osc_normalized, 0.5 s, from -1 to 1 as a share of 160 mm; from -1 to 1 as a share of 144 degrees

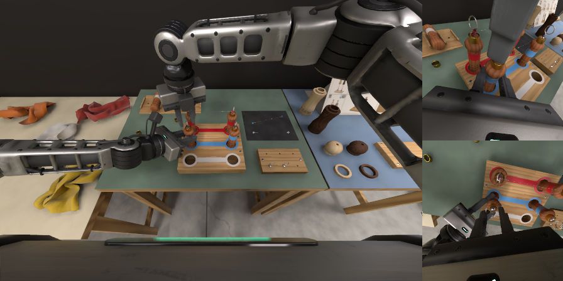R 413 76 167, -1 3 -100, 40 -91 -3, 26. L 413 75 89, 62 -62 -47, -71 -71 0, 27. Base. Head 0 55. Camera 112 0 488, 57 0 -82, 0 -100 0

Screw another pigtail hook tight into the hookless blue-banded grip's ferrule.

[-0.001, -0.003, -0.002, -0.006, -0.011, 0.446, 0.52, 0.000, 0.000, 0.000, 0.000, 0.000, 0.000, 1.00, 0.000, 0.000, 0.000, 0.000, 0.000]
